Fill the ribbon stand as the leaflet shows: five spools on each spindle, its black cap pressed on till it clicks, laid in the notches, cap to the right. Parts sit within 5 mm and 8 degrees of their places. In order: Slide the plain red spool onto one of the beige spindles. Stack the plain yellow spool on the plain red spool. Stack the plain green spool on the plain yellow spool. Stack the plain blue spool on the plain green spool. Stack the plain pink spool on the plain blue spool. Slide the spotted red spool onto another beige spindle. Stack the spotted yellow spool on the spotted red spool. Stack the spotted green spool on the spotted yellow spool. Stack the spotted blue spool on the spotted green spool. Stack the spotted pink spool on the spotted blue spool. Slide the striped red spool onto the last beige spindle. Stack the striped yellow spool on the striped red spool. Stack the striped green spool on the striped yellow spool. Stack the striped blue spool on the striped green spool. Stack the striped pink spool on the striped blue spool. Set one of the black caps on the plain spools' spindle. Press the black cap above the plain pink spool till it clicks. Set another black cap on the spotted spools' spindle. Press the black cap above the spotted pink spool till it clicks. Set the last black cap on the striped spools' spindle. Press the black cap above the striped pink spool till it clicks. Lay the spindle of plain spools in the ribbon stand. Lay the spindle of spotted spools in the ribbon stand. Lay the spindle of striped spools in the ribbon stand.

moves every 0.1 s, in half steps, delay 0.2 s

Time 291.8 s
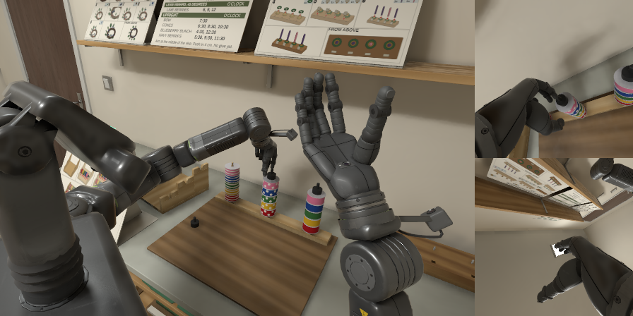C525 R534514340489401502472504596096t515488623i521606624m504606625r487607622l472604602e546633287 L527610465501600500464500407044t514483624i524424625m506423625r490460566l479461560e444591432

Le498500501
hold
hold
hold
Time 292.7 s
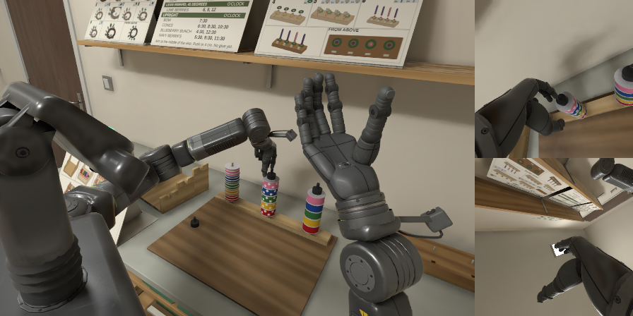C525 R535514340489401502472505596096t515488623i521606624m504606625r487607622l472604602e546633287 L526610465501600500464501407051t515486624i524420626m506420625r490460566l479461560e444590432

L443500488500504500500i500503499
L420528489500506500500
L413550490499508498500
L410564490497508500500
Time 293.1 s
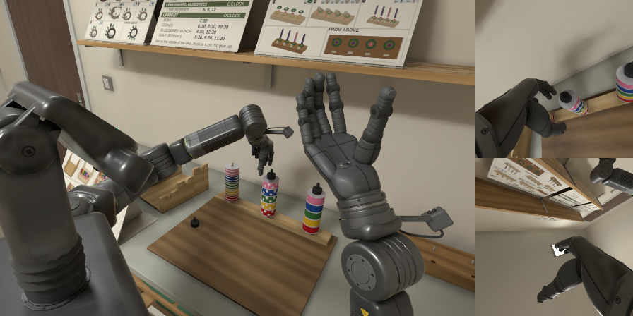C525 R535514340489401502472504596096t515488623i521606624m504606625r487607622l472604602e546633287 L522608464500600499463500407064t515492624i524412626m506415625r490460566l479461560e439591434

L412566488497508500500
L413564487500508500500
L413564487500508500500e384500490
L410564487499510498500e385492482
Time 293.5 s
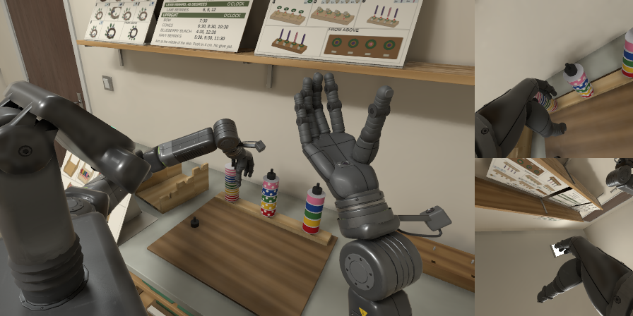C525 R534514340489401502472505596096t515488623i521606624m504606625r487607622l472604602e546633287 L504620462501600499458499409063t515492624i524414625m506415625r490460566l479461560e418597436

L410564487499508498500e387484475
L412562488499508498500
L412564488499508498500
L412564488499510498500
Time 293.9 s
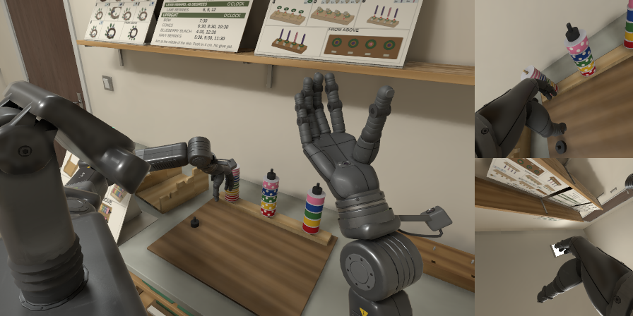C525 R534514340489401502472505596096t515488623i521606624m504606625r487607622l472604602e546633286 L486634460502600499453500412063t515492624i524414625m506415625r490460566l479461560e395597433

L419560488500508500500
L437544490500506500500
L458530494
L479514497
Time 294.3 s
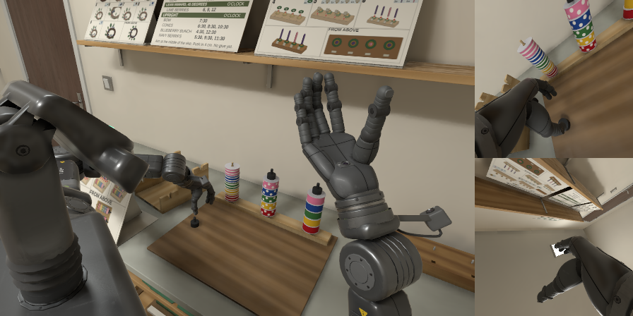C525 R534514340489401502472505596096t515488623i521606624m504606625r487607622l472604602e546633286 L468647458503600498448500415063t515492624i524414625m506415625r490460566l479461560e376588425

L493506498500502500500
hold
L499498498500500500500
hold
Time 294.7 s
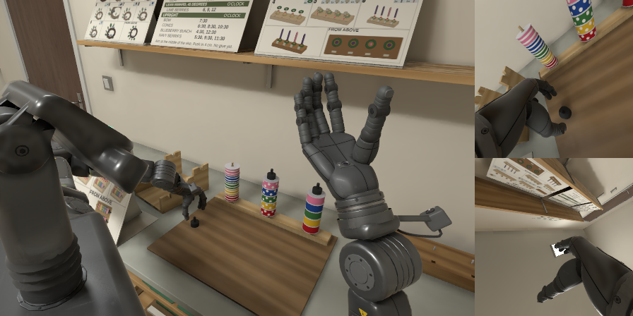C525 R534514340489401502472505596096t515488623i521606624m504606625r487607622l472604602e546633286 L462652458503600498446500416063t515492624i524414625m506415625r490460566l479461560e372585422

hold
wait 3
L503500497
hold
hold
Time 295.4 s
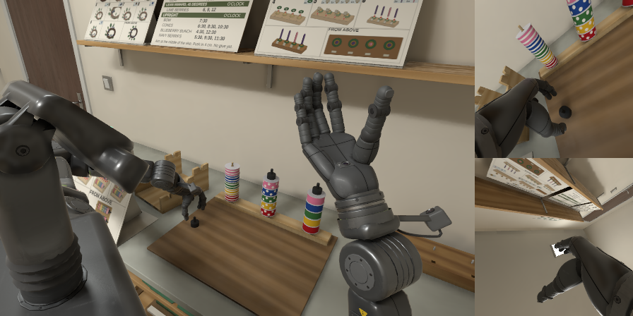C525 R534514340489401502472505596096t515488623i521606624m504606625r487607622l472604602e546633286 L462652458503600498446500416063t515492624i524414625m506415625r490460566l479461560e372584422

hold
L502510499t500497500i500504500m500503500
L503526500t500491500i500509500m500508500
L503542500t500488500i500513500m500512500
L502548499t500488500i500512500m500512500
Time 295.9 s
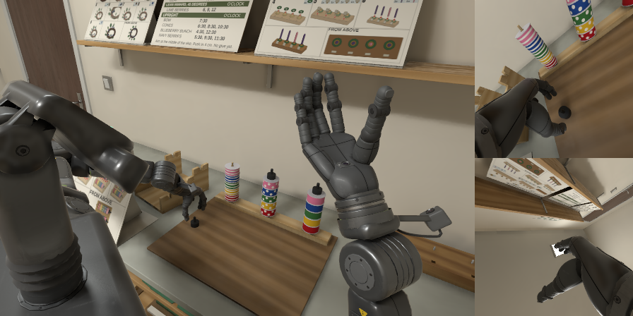C525 R534514340489401502472505596096t515488623i521606624m504606625r487607622l472604602e546633286 L462652458503600498446500416062t515492624i524415625m506415625r490460566l479461560e372585423

L502538499t500490500i500512500m500512500
L500524497t500491500i500510500m500511500
L502510499t500491500i500505500m500505500
Lt500501500i499500500m500501500
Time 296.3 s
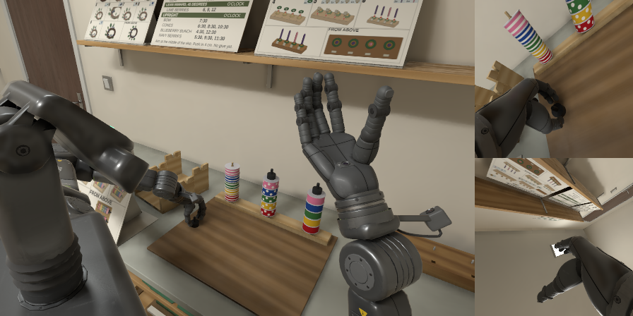C525 R534514340489401502472505596096t515488623i521606624m504606625r487607622l472604602e546633286 L462661458503600498446500416033t515478624i524430625m506429625r490460566l479461560e374588424

L500500497t501490497i499505499m500504498r500499498l500500499
Lt502478493i498511497m500510496r500500497l500500497
Lt503472490i498514495m500513494r500500497
L502494499t503474491r500500497l501500497
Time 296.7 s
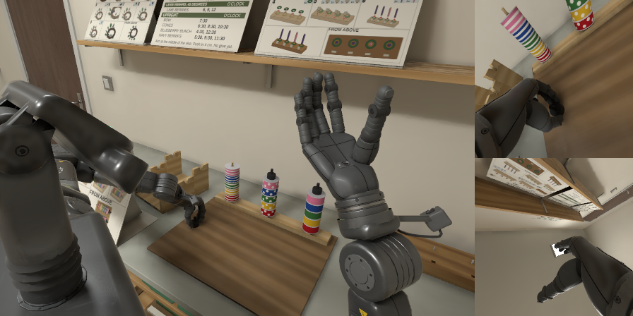C525 R534514340489401502472505596096t515488623i521606624m504606625r487607622l472604602e546633286 L463663458503600498446500416026t515475624i524434625m506434625r490460566l479461560e374588424

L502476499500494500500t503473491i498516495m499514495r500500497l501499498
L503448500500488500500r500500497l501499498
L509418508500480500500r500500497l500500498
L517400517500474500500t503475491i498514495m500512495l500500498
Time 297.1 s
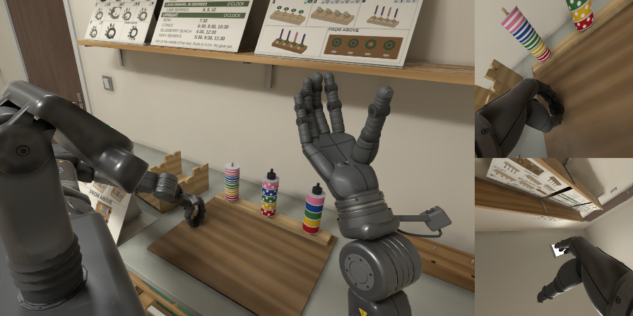C525 R534514340489401502472505596096t515488623i521606624m504606625r487607622l472604602e546633286 L463662458503600498447500415023t515473624i523435625m506435625r490460562l479460556e374588424

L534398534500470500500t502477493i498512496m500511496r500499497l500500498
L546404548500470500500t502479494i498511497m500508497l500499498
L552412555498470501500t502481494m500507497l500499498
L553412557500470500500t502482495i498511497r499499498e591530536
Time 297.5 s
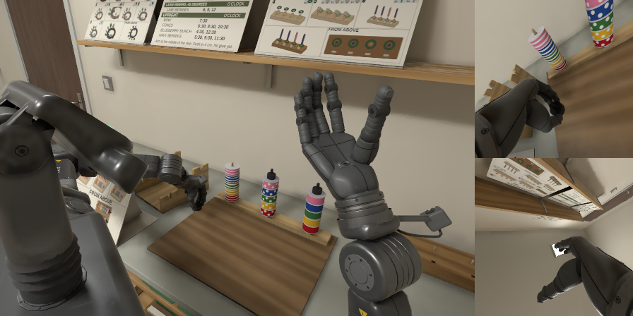C525 R534514340489401502472504596096t515488623i521606624m504606625r487607622l472604602e546633286 L466643462504600499462500407022t515473624i524435625m506437625r490460559l479460553e377589426

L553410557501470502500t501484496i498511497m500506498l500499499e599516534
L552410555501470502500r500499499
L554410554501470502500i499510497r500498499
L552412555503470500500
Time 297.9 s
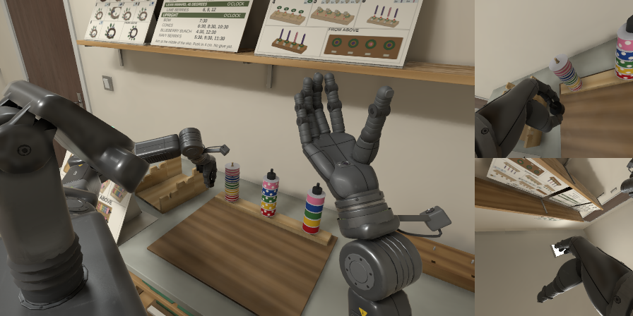C525 R534514340490401502472505596096t515488623i521606624m504606625r487607622l472604602e546633286 L476626474504600499483499402023t515473624i524435626m506437625r490459556l478459552e394595433

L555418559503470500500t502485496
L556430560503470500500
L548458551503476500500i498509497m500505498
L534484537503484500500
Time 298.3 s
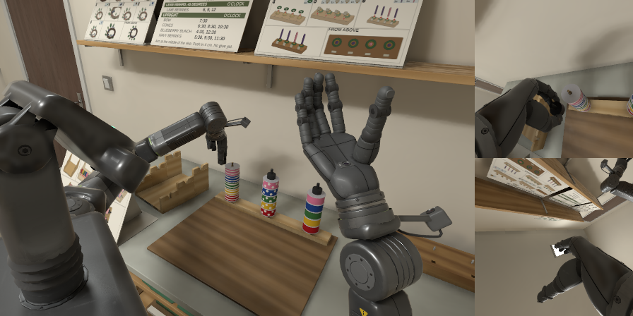C525 R535514340490401502472505596096t515488623i521606624m504606625r487607622l472604602e546633286 L487609486504600499504499400023t515473624i524435625m505436625r490457556l478458551e418592436

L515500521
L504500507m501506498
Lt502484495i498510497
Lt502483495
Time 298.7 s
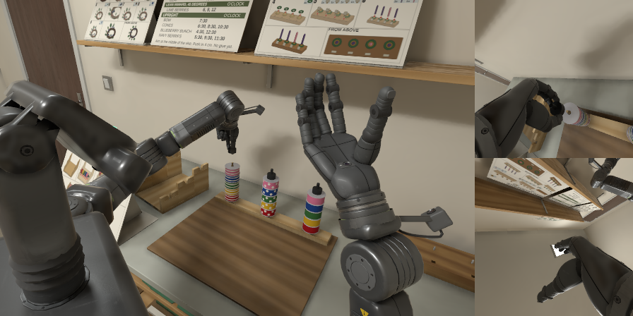C525 R535514340490401502472505596096t515488623i521606624m504606625r487607622l472604602e546633286 L495604494503600500516499401023t515473624i524435625m505436625r490457556l478458551e433587435

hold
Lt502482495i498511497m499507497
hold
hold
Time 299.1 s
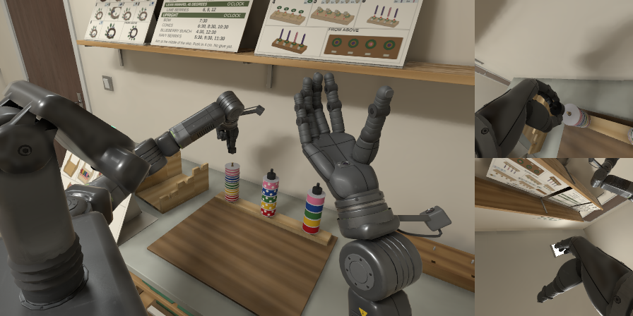C525 R534514340489401502472505596096t515488623i521606624m504606625r487607622l472604602e546633286 L495604494503600500516500401023t515473624i524435625m506436625r490457556l478458551e433588435

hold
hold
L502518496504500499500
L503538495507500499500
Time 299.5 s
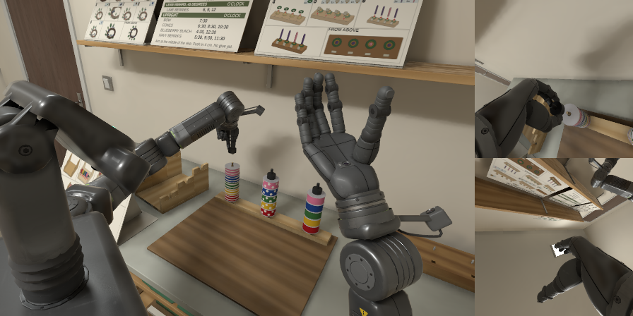C525 R535514340489401502472505596096t515488623i521606624m504606625r487607622l472604602e546633286 L495604494503600501516500401022t515473624i524435625m505437625r490457556l478458551e433588435

L502548496
L499540498e488516502
L500524497e490506501
L500512497
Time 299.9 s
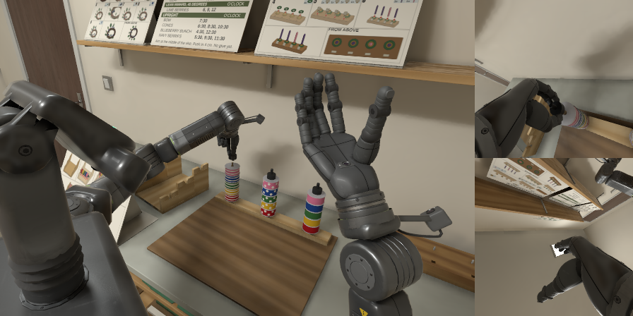C525 R535514340489401502472505596096t515488623i521606624m504606625r487607622l472604602e546633286 L495612494504600504516503401022t515473624i524435625m505437625r490457556l478458551e431592436

L500504497
L500506497
L500506497
L500508497
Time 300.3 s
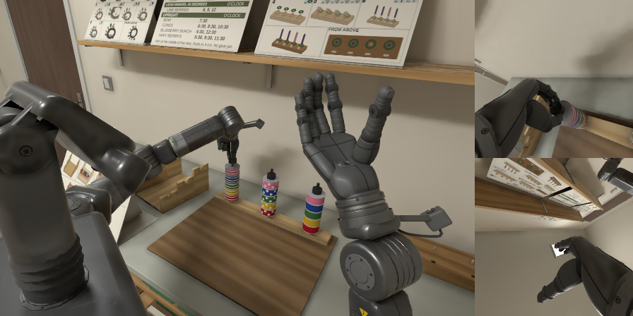C525 R535514340489401502472505596096t515488623i521606624m504606625r487607622l472604602e546633286 L495615494504600504516503401022t515473624i524435625m505437625r490457556l478458551e429593436

hold
L497500497
hold
hold
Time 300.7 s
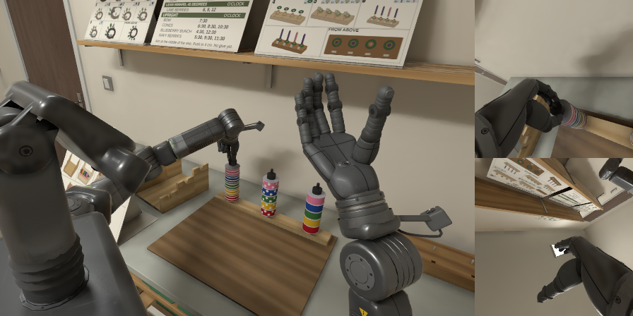C525 R535514340489401502472505596096t515488623i521606624m504606625r487607622l472604602e546633286 L496617494504600504516503401022t515473624i524435625m505437625r490457556l478458551e429594436

hold
hold
hold
L499496496
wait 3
L499500496t501491498i499506498m500503499
L500502497t499500500i500501500m500501500
L500502497t500501500i500499500m500499500
L500500497t500501500i500498500m500498500
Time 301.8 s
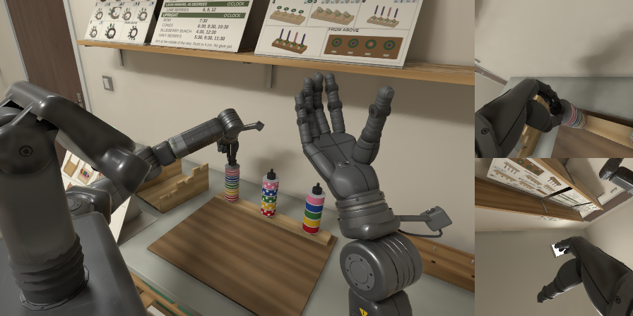C525 R535514340489401502472505596096t515488623i521606624m504606625r487607622l472604602e546633286 L495617494504600504516503401023t515473624i524435625m505436625r490457556l478458551e429594436

Lt500501500i500497500m500497500
L497494497t500502500i500497500m500497500
L497478497t500508500i500492500m500490500r500502504l500502502
L499458496i500492500m501490500l500501503
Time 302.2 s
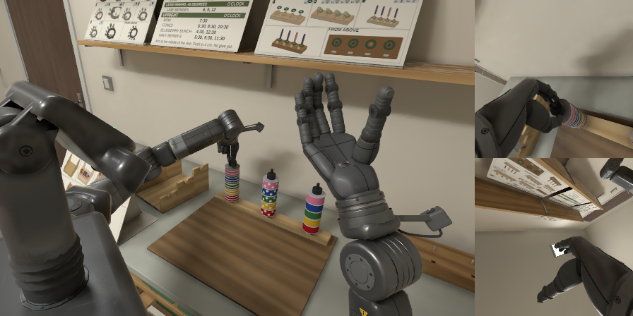C525 R535514340489401502472505596096t515488623i521606624m504606625r487607622l472604602e546633286 L495618494504600504516503401027t515475624i524432626m505434625r490457556l478458551e429594436

L499450490r500502507l501502505
L499452483l500500504
L498468467l500501502
L497484456r500500502l500500502
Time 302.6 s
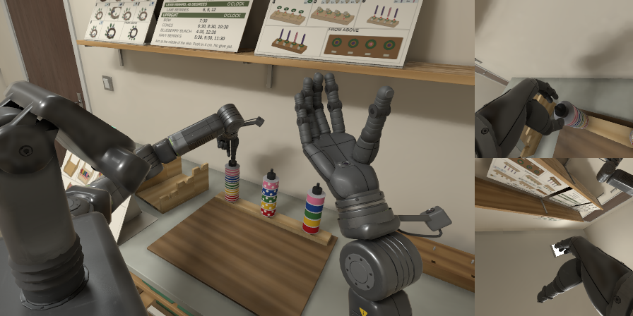C525 R535514340489401502472505596096t515488623i521606624m504606625r487607622l472604602e546633286 L495612494504600504516503401044t515483624i524424626m506424625r490459560l478460554e429592436

L496500464r500500502
L496504480r500500502
L499508490r500500502l500500501
L500510494
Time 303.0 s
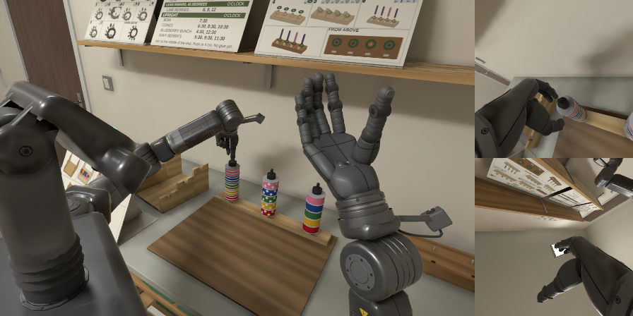C525 R535514340489401502472505596096t515488623i521606624m504606625r487607622l472604602e546633286 L495608487504600504516503401045t515483624i524423626m506423625r490460564l478460558e428591436

L500510497
L500512497l501500501
L500518497
L499524498l501501501
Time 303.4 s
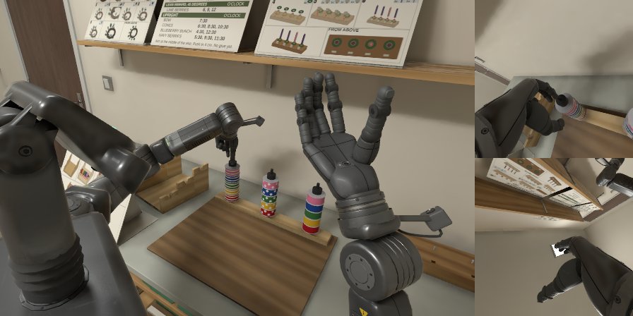C525 R535514340489401502472505596096t515488623i521606624m504606625r487607622l472604602e546633286 L495610486504600504516503401045t515484624i524424625m506423625r490460566l478460559e427593436

L499524498
L500522500496500501500
L500522500i499500500
hold
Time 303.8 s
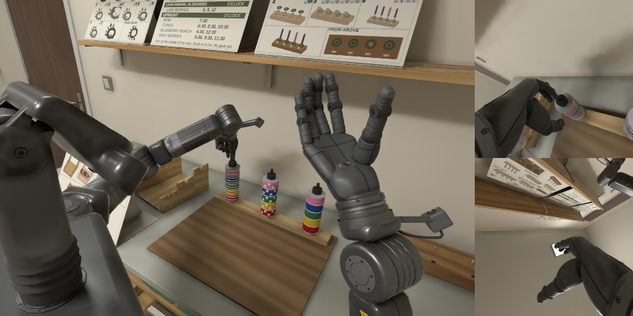C525 R534514339489401501472504596096t515488623i521606624m504606625r487607622l472604602e546633286 L495610486505600506516505401045t515484624i524423625m506423625r490460566l479461560e426593436

Li500500501
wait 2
L500506500t500506500i500494501m500494500
L500494500t500511500i500487501m500488500
L500486500t500516500i500479499m500484500
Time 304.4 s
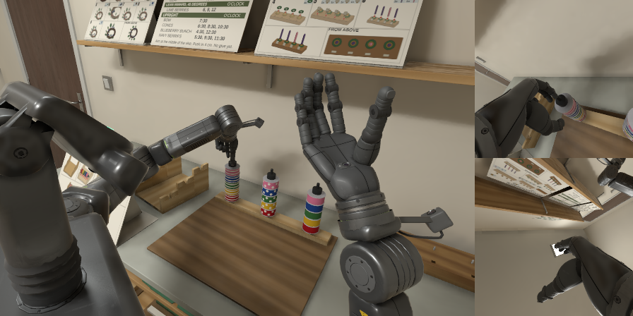C525 R534514339489401501472504596096t515488623i521606624m504606625r487607622l472604602e546633286 L495610486505600507516506401046t515484624i524422625m506423625r490460566l479461560e426594436

L499482498i500481498m500488500
L499472496i500493499
L498466494i500502500
L499474496i500505501
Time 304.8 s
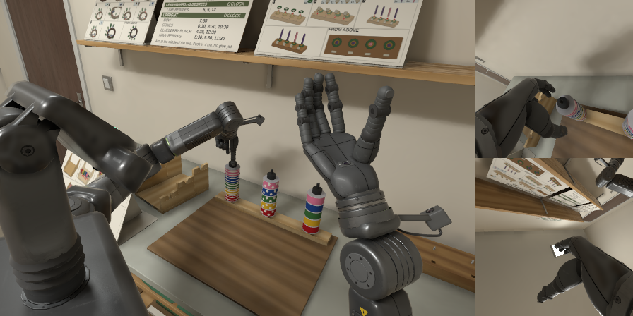C525 R535514341489401502472505596096t515488623i521606624m504606625r487607622l472604602e546633286 L495609487504600504516503401080t514499624i524401625m506407625r490460566l479461560e427592436

L500488497
Li500502500
Li500501500
hold
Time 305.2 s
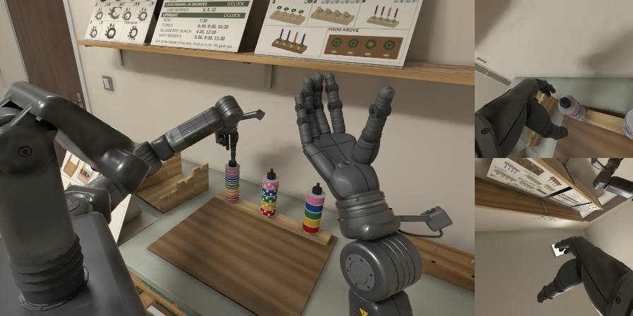C525 R535514340489401502472505596096t515488623i521606624m504606625r487607622l472604602e546633286 L495605486504600504516503401080t515501624i524405625m506406625r490460566l479461560e429590436

hold
R498492494 L499490496
R498478494e497480500 L499476496e516506494
R498462494e496462493 L499458496e531506487
R498452494e498448486 L500452497e535500483
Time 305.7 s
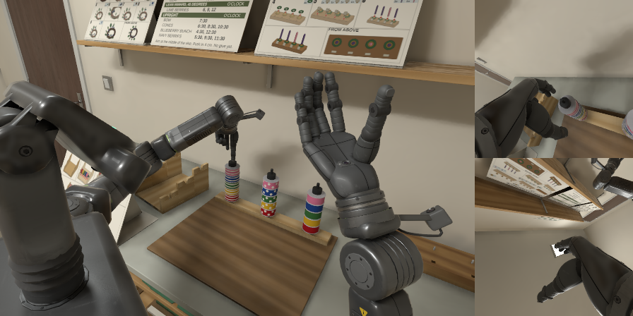C525 R534513340489401502472505596096t515488623i521606624m504606625r487607622l472604602e547632287 L495604486504600504516503401080t515501624i524406625m506406625r490460566l479461560e429590436

R499456496e500452482 L500456497e536498480
R502468499e501462483 L500468497e536504480
Re503480485 Le533516483
hold
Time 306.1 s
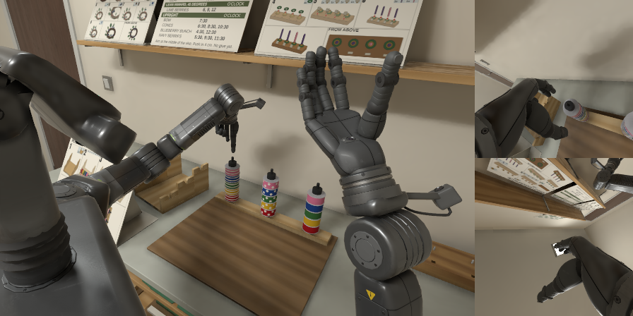C525 R534504340489401501472504596096t515488623i521606624m504606625r487607622l472604602e547623284 L495595486505600503516503401080t515501624i524406625m506406625r490460566l479461560e435590433

hold
hold
hold
hold
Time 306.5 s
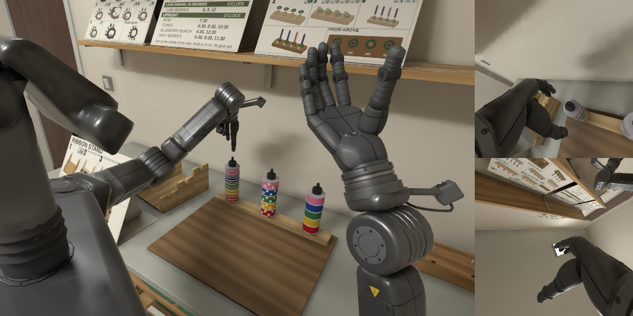C525 R535504340490401502472505596096t515488623i521606624m504606625r487607622l472604602e547621282 L495594486504600503516503401080t515501624i524406625m506406625r490460566l479461560e439593431

L503506479502498493500
L508516457504498483500
L516530432507498471500
L521538417507498462500
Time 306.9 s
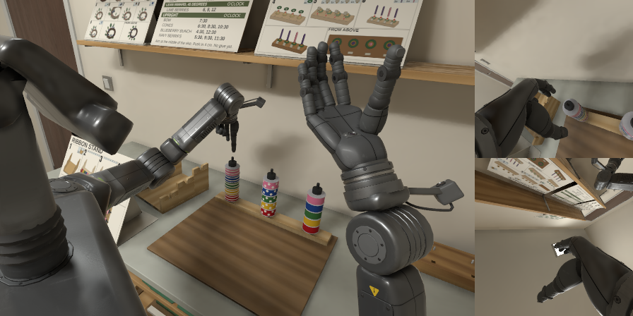C525 R535504340489401502472505596096t515488623i521606624m504606625r487607622l472604602e547621282 L495595484507600504517503401080t515501624i524406625m506406625r490460566l479461560e439593431

L530548409508498459500
L537548411508498459500
L547552416508498459500
L553552424508498459500
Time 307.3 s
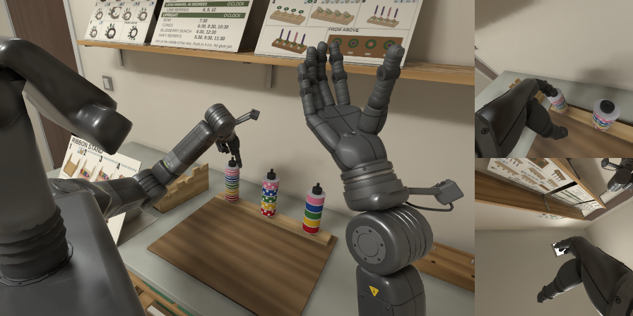C525 R534504340489401502472505596096t515488623i521606624m504606625r487607622l472604602e547621282 L501604468532594511519504402080t515500624i524406625m506406625r490460566l479461560e433609427

L561554430506498458500
L565552437506498458500
L571554445508498459500
L576554454508498459500
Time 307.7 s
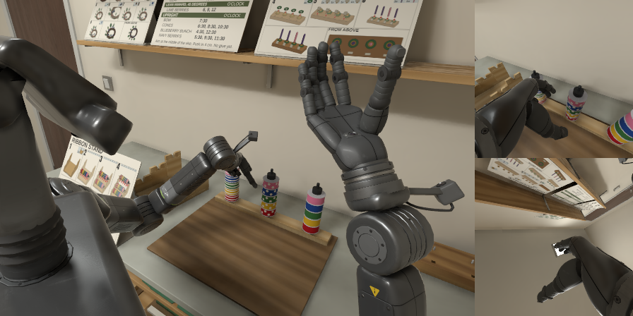C525 R535504340489401502472505596096t515488623i521606624m504606625r487607622l472604602e547621283 L513614454558580516522504403080t515501624i524406625m506406625r490460566l479461560e431626417

L581552463509498458500e509548443
L586552469509498458500
L587550479509498458500
L589552488509498458500
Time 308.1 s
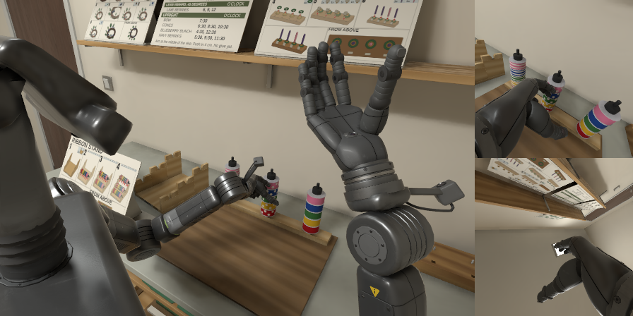C525 R535504340490401502472505596096t515488623i521606624m504606625r487607622l472604602e547621283 L530625446578560521524503403080t515501624i524406625m506406625r490460566l479461560e432638405

L587554497509498458500
L585550504509498461500e544506465
L566540507505498469500e535494492
L541524508503498479500e526490499
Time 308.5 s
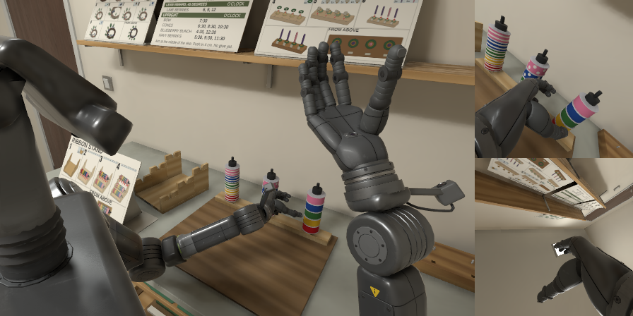C525 R535504340490401502472504596096t515488623i521606624m504606625r487607622l472604602e547621283 L549635444591534525526501403080t515500624i524406625m506406625r490460566l479461560e438644393

L518512506501498489500
L507502505502500496500
L500498503502500499500
hold
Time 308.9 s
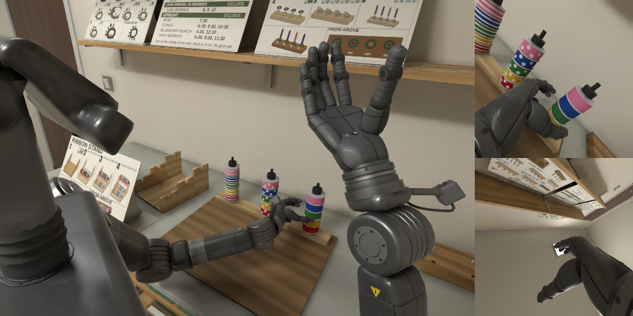C525 R535504340490401502472504596096t515488623i521606624m504606625r487607622l472604602e547621283 L557639445594521526527499404080t515501624i524406625m506406625r490460566l479461560e444643391

L499498498
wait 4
L497498503
hold
hold
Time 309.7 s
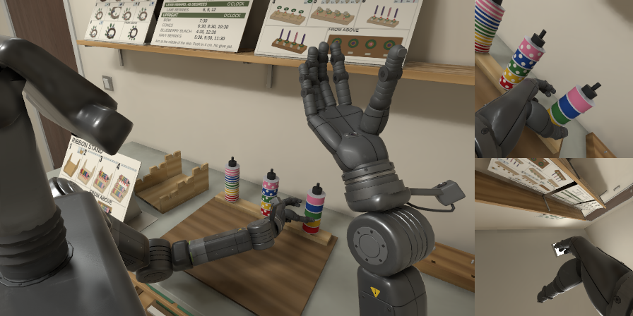C525 R535504340489401502472504596096t515488623i521606624m504606625r487607622l472604602e547621282 L558639445594521526527500404080t515501624i524406625m506406625r490460566l479461560e444643391

hold
L517500504t500494500i500506500m500506500
L535504510t500488500i500511500m500511500
L540506510t500488500i500512500m500512500
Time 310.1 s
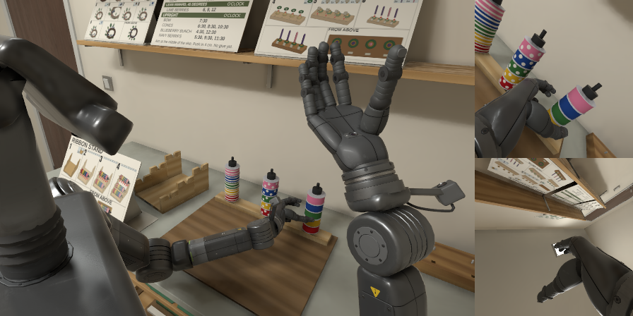C525 R535504340489401502472504596096t515488623i521606624m504606625r487607622l472604602e547621282 L558640446594521526527500404080t515500624i524406625m506406625r490460566l479461560e444643391

L532506510t500498500i500501500m500503500
L517502504t501492500i500504500m500504500r500500499l500500499
Lt501480497i499510499m500509498r500500497l500500498
Lt502468494i499517498m500516497l501500497
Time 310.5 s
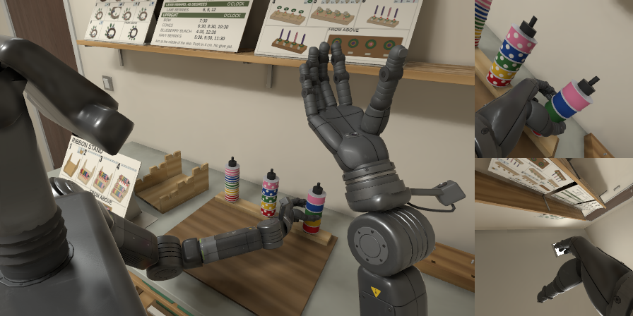C525 R535504340490401502472504596096t515488623i521606624m504606625r487607622l472604602e547621283 L565641448594521526527500404060t515491624i524415625m506416625r490460566l479461560e452640390

L497496500t502468493i499517498m500516496r500500497
Lt503470494i499518498m499517496r500500497l501499497
Lt502473495i499516498m499515497r500500497
L497492500t502476495i499514498m499513497r500500497l500500498
L497486500t502478497i499512499m500511498r500500497l500500498
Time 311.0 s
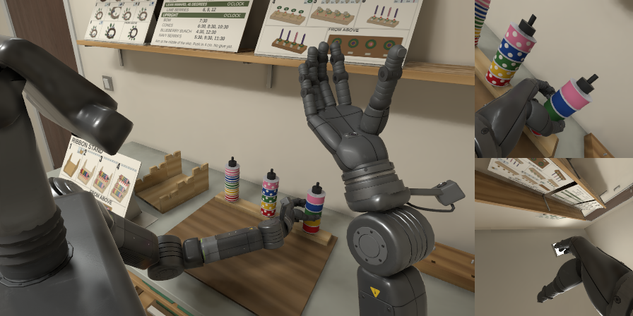C525 R535504340489401502472504596096t515488623i521606624m504606625r487607622l472604602e547621282 L565641448594521526527500404053t515486624i524418625m507418625r490460562l479461556e452640390

L499480498t502481497i499510499m500509498l500500498
L499480498t502483498r500499497l500499498
L499486498t502484498i500509499m500508498l500499498
L497492500
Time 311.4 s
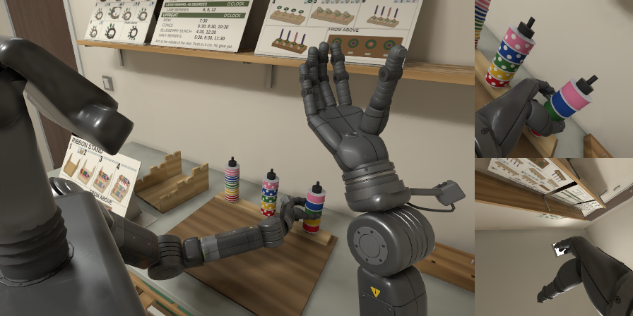C525 R535504340490401502472505596096t515488623i521606624m504606625r487607622l472604602e547621282 L565639448594521526527500404054t514487624i523418625m506419625r490460559l479460553e452639390

Lr499499499l500499499
Lt502483498
hold
L499488498t502482498r500498499
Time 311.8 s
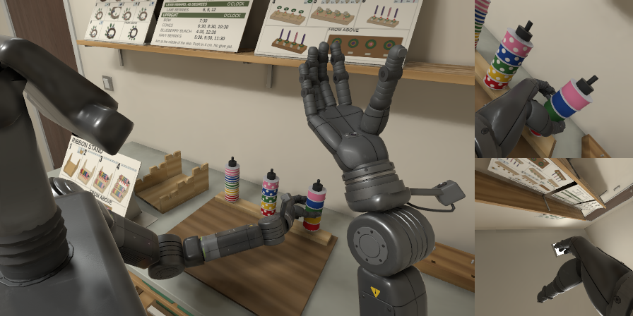C525 R535504340489401502472504596096t515488623i521606624m504606625r487607622l472604602e547621282 L565638448594521526527500404054t515488624i524418625m506419625r490458557l478459551e453639391

L499472498
L487452500e491494518
L466438500500502503500e474498528
L438438500501508510500e444502542
L408452499500516521500e411500559
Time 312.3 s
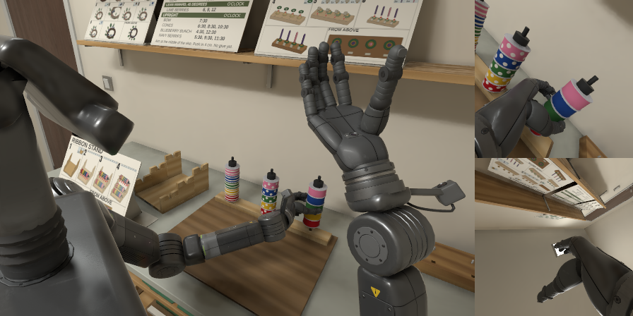C525 R535504340490401502472504596096t515488623i521606624m504606625r487607622l472604602e547621282 L565633448594521526527500404054t515488624i524418625m507419625r490457556l478459551e452639392

L386464502499522530500e387488574
L379470500500526534500e378470579
L381470501500526534500e377454578
L383472504500526534500e380438572
